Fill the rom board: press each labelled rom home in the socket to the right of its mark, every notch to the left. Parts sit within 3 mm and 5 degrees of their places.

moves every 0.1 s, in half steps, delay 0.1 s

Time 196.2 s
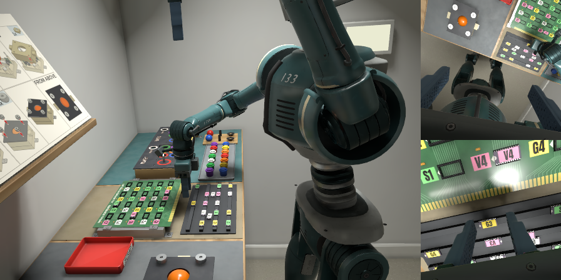C520 R472642520499600500509500600042e517584581 L480513460500600500495500600110e526478404

hold
hold
hold
hold
R500516502
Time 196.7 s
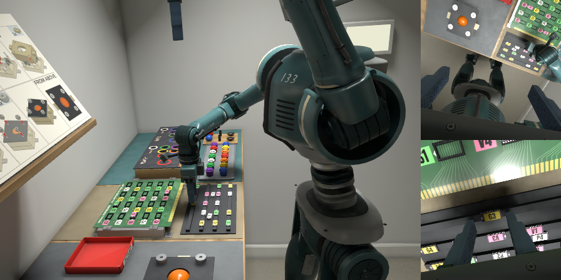C520 R475645518500600500508500600042e517585580 L480513460500600500495500600110e526478404

R500532502500502500500
R500530500
R500516500
R500506500
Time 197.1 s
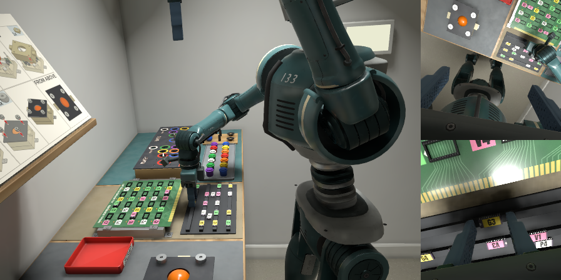C520 R475650518500600500509500600042e518586580 L480513460500600500495500600110e526478404

hold
hold
R500500500500500500472
hold
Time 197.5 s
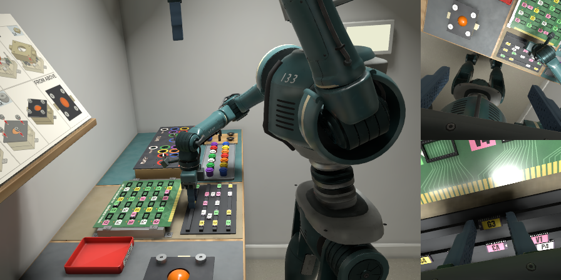C520 R475651518500600500509500600042e518587580 L480513460500600500495500600110e526478404

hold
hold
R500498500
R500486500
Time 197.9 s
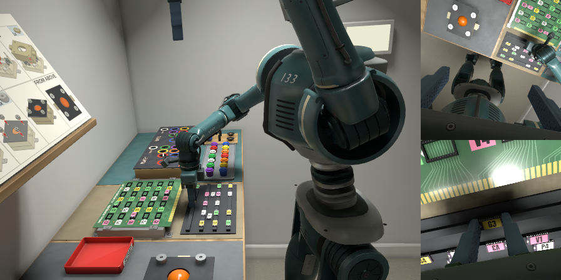C520 R475651518500600500509500600030e518587580 L480513460500600500495500600110e526478404

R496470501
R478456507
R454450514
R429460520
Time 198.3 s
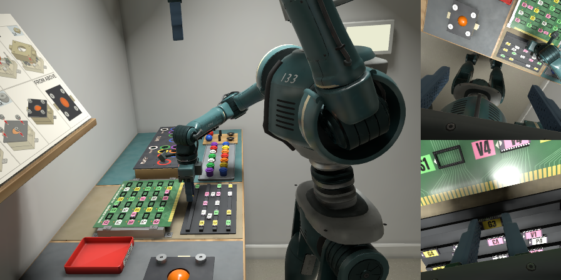C520 R472644519500600500509500600030e517585580 L480513460500600500495500600110e526478404

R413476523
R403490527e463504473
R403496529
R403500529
